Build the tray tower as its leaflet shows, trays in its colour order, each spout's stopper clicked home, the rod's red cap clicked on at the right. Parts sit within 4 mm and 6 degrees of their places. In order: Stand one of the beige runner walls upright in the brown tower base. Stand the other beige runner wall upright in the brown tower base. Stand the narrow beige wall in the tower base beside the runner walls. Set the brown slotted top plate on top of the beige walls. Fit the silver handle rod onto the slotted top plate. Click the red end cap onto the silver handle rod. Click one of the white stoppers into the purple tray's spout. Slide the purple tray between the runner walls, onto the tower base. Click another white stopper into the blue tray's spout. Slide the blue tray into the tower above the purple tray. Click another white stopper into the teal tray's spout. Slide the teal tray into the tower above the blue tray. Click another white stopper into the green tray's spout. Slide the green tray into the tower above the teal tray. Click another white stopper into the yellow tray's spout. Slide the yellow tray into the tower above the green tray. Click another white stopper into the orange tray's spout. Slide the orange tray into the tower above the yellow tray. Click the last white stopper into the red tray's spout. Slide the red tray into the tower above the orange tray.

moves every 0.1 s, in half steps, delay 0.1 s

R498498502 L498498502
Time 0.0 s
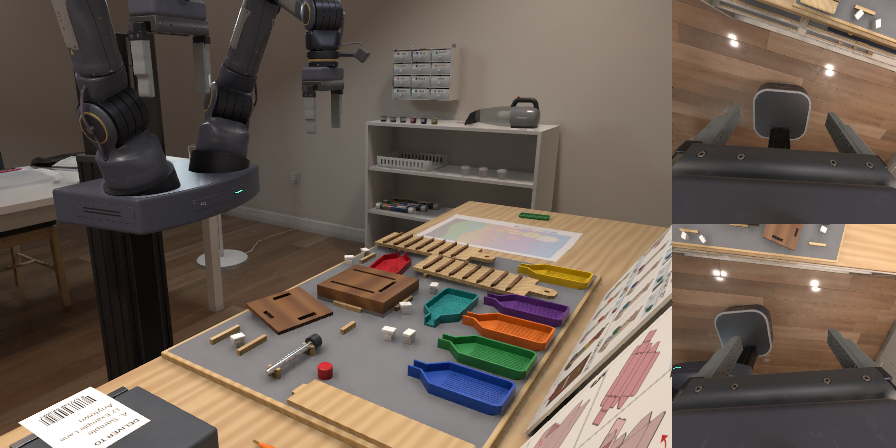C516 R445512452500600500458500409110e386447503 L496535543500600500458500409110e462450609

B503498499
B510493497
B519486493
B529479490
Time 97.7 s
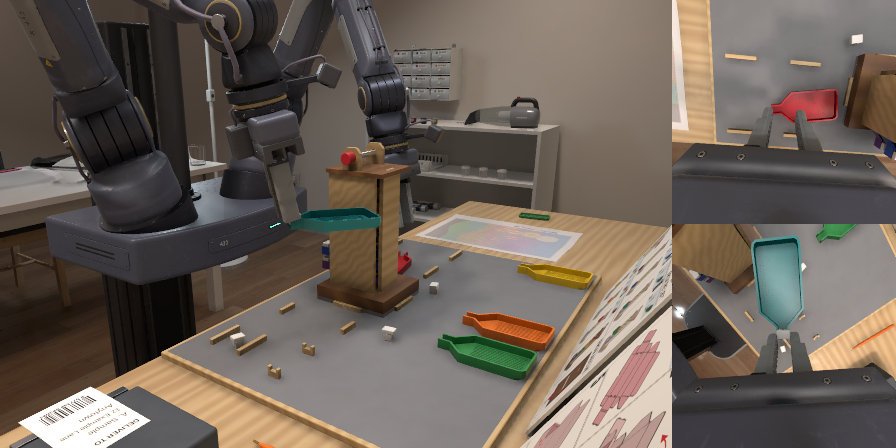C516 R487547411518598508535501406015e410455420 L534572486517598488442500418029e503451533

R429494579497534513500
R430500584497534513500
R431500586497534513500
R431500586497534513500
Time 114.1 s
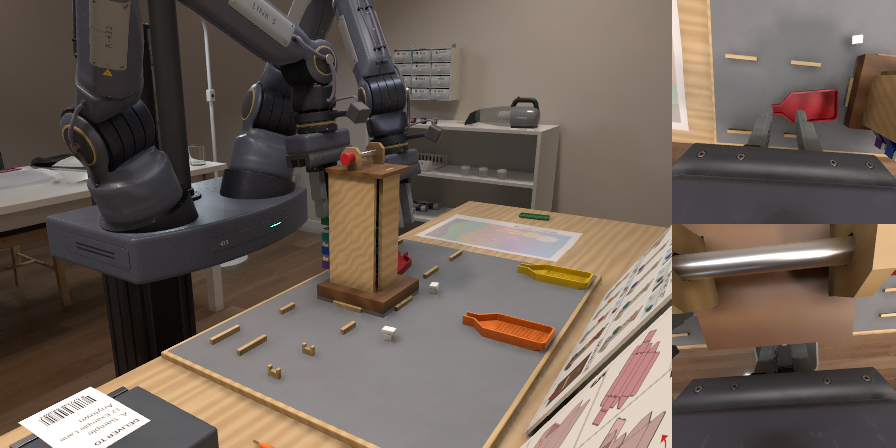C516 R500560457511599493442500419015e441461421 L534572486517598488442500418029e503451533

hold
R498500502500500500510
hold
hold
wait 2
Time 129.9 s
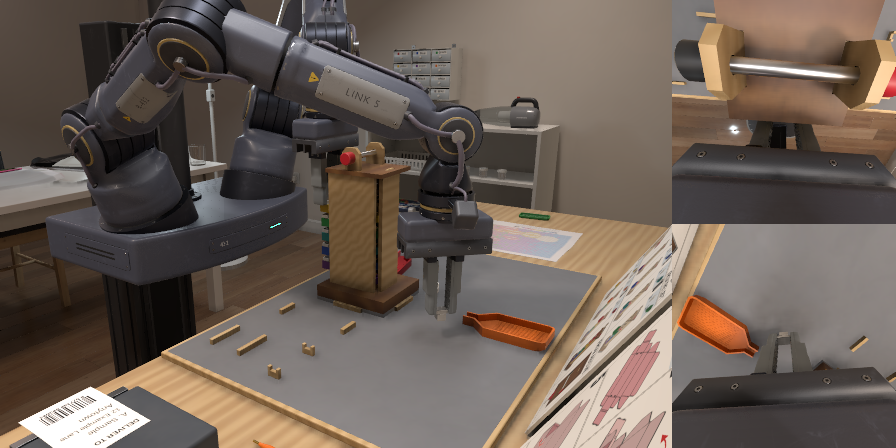C516 R539580412500600500402500483015e466493411 L500554457499600500442500419026e496452522

R521496514500462500500 L517472541
R520498516500462500500 L550490571500500498500
R520498518500464498500 L569502585
R516498519498464500500 L571504585497500497500
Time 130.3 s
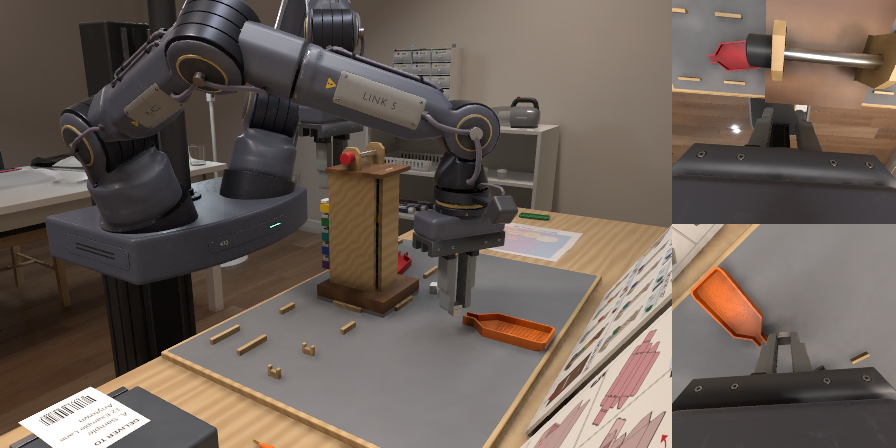C516 R544580415500600500410500456015e469496413 L504549465500600500442500419029e497449531

R514496517498464500500 L575508574494500491500
R514496519500464500500 L583514564491500486500
R514496519502464500500 L592520548488500480500
R512500520500466500500 L593524533485500477500
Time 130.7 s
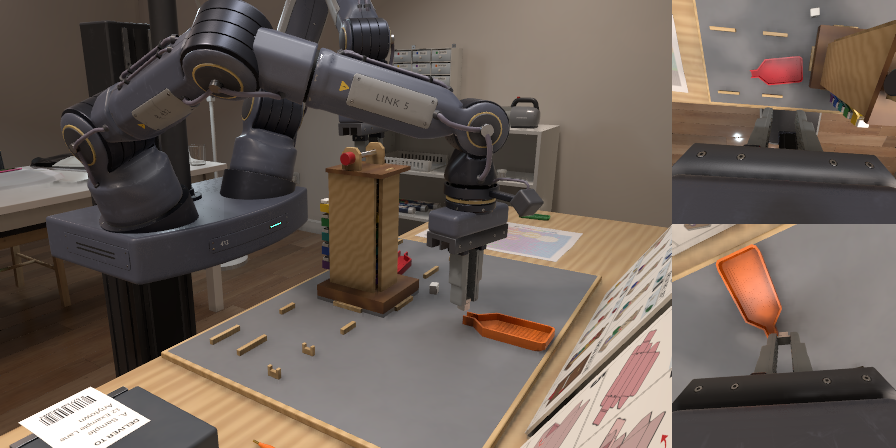C516 R547580419500600500425500434015e472498415 L520551481506600496442500419029e498447545

R509510514500470500500 L559516518488500482500
R506518511500478500500 L520504506
R504514507500488498500
hold
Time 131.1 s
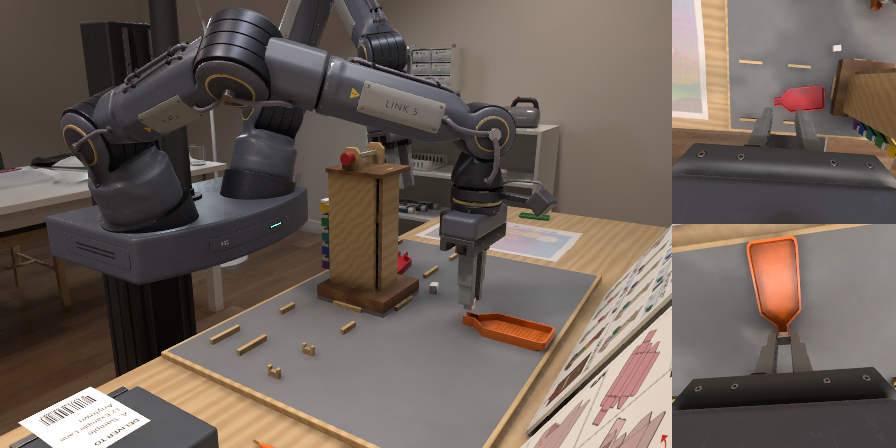C516 R550582422499600500441500419015e475501417 L533555486517598488442500419029e499447548

hold
hold
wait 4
R498500498500500502500
R497504497
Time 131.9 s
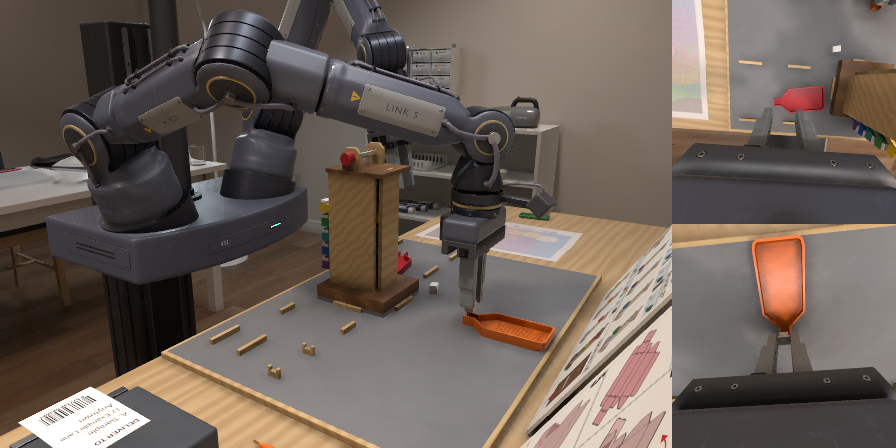C516 R550583422500600500442500418015e475501417 L533555486517598488442500419029e499447548

R495508497
R496510499
R498518500e503520495
R498524500
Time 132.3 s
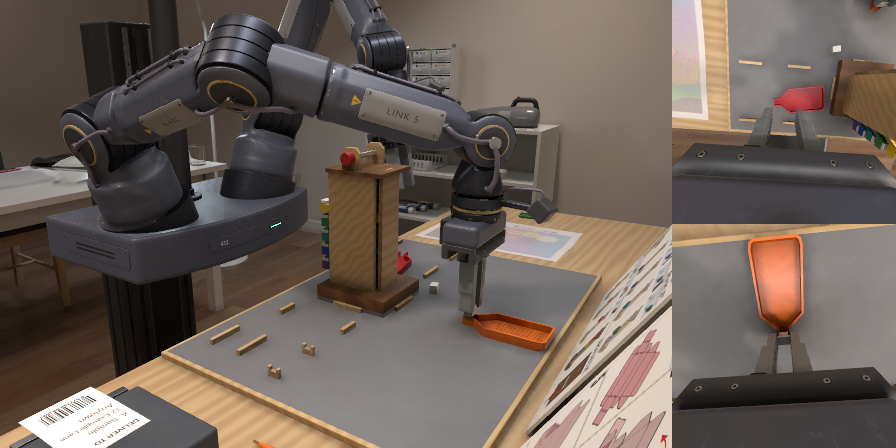C516 R550584422499600500442500418015e475502417 L533555486517598488442500419029e499447548

R498526500
R498532500
R498536500502500502500
R498532500 L502500498
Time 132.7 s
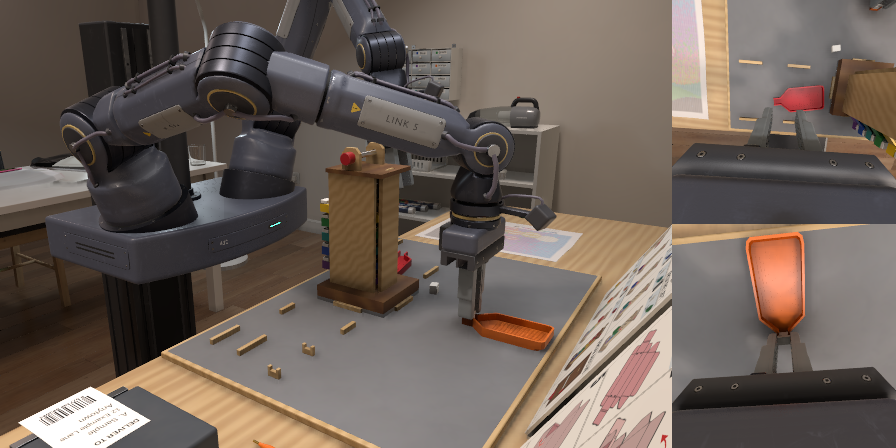C516 R550586422500600500442500418015e476504416 L533554486517598488442500419029e499447548

R498514500
R498494500
R498476500
R496462501
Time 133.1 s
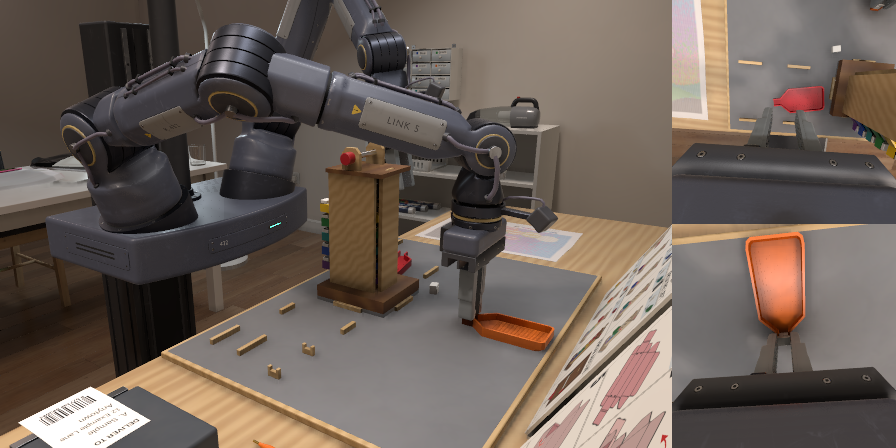C516 R550586422499600501442500418015e476504416 L534555485517598488442500419029e499447548

R497468503
hold
R498498500
hold
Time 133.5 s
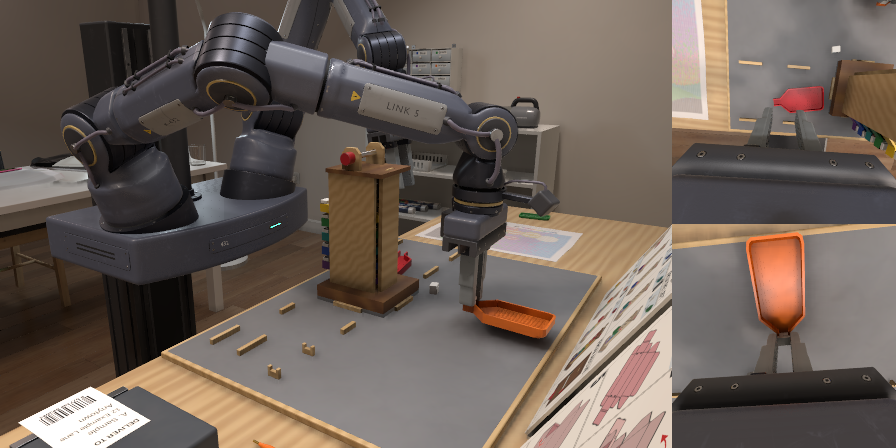C516 R550581422499600501442500418015e475501417 L533554485517598488442500419029e499447548

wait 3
R498498500
hold
hold
R490454510 L500504492500516500500
R482408520502496500500 L503508485500532500500
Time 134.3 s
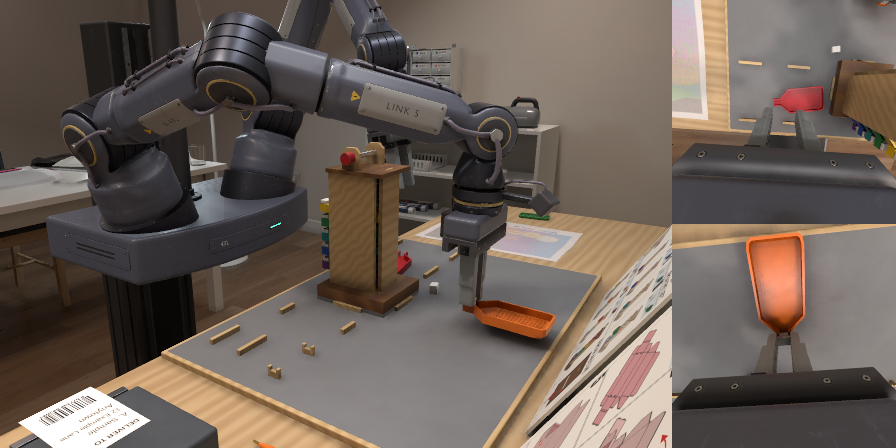C516 R550581422499600501442500418015e475501416 L533555485517598488442500419029e499447548

R479384525504494499500e471442498 L502510481500540500500
R477388525506496499500e471450498 L502510481502540500500
R478392523504496499500e475452505 L502510481502540500500
R478392523504496501500e480456512 L502510481500540498500
